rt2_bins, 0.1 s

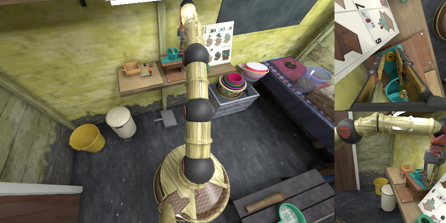R 706 -446 921, 1 0 -100, -76 64 -1, 27. Base. Camera 36 147 1485, 44 -30 -84, -56 -83 0

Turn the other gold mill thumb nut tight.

0 128 128 128 128 128 169 181 128 128 128
